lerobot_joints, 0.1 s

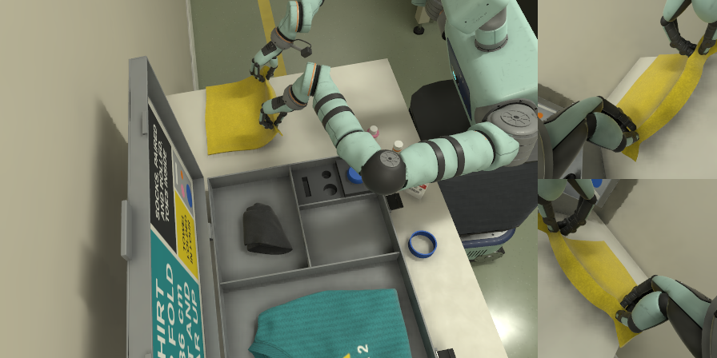R joints 101 66 -71 103 85 -76 77, 651 -147 65, 6 1 -100, 98 21 6, 3, tips 14 34 102, 17 48 105, 4 50 104. L joints 112 45 -78 96 86 -90 104, 640 21 66, 6 -1 -100, -100 6 -6, 1, tips 14 -34 103, 17 -48 105, 3 -47 104. Torso joints 96. Base. Camera 639 753 1024, 2 -51 -86, -99 8 -7
{"right_j1.pos": 101.5, "right_j2.pos": 65.6, "right_j3.pos": -70.6, "right_j4.pos": 103.0, "right_j5.pos": 84.9, "right_j6.pos": -76.2, "right_j7.pos": 77.3, "right_grip.pos": 4, "right_thumb_x.pos": 14.4, "right_thumb_y.pos": 33.5, "right_thumb_z.pos": 102.3, "right_index_x.pos": 17.2, "right_index_y.pos": 48.4, "right_index_z.pos": 104.5, "right_middle_x.pos": 3.6, "right_middle_y.pos": 49.8, "right_middle_z.pos": 104.2, "left_j1.pos": 112.0, "left_j2.pos": 45.0, "left_j3.pos": -77.8, "left_j4.pos": 95.7, "left_j5.pos": 85.6, "left_j6.pos": -90.3, "left_j7.pos": 103.8, "left_grip.pos": 1, "left_thumb_x.pos": 13.5, "left_thumb_y.pos": -33.8, "left_thumb_z.pos": 103.2, "left_index_x.pos": 17.1, "left_index_y.pos": -47.7, "left_index_z.pos": 105.0, "left_middle_x.pos": 3.0, "left_middle_y.pos": -46.7, "left_middle_z.pos": 104.2, "t1.pos": 95.8, "forward.pos": 0.0, "left.pos": 0.0, "turn_left.pos": 0.0}

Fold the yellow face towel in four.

{"right_j1.pos": 101.5, "right_j2.pos": 69.3, "right_j3.pos": -70.5, "right_j4.pos": 108.8, "right_j5.pos": 87.0, "right_j6.pos": -78.0, "right_j7.pos": 79.9, "right_grip.pos": 0, "right_thumb_x.pos": 14.5, "right_thumb_y.pos": 44.8, "right_thumb_z.pos": 97.9, "right_index_x.pos": 17.2, "right_index_y.pos": 39.0, "right_index_z.pos": 101.2, "right_middle_x.pos": 4.1, "right_middle_y.pos": 45.6, "right_middle_z.pos": 102.3, "left_j1.pos": 113.5, "left_j2.pos": 45.2, "left_j3.pos": -78.4, "left_j4.pos": 100.2, "left_j5.pos": 88.4, "left_j6.pos": -93.5, "left_j7.pos": 109.0, "left_grip.pos": 0, "left_thumb_x.pos": 15.1, "left_thumb_y.pos": -48.6, "left_thumb_z.pos": 97.1, "left_index_x.pos": 16.7, "left_index_y.pos": -35.8, "left_index_z.pos": 100.0, "left_middle_x.pos": 3.4, "left_middle_y.pos": -42.1, "left_middle_z.pos": 102.1, "t1.pos": 96.0, "forward.pos": 0.1, "left.pos": 0.0, "turn_left.pos": 0.0}
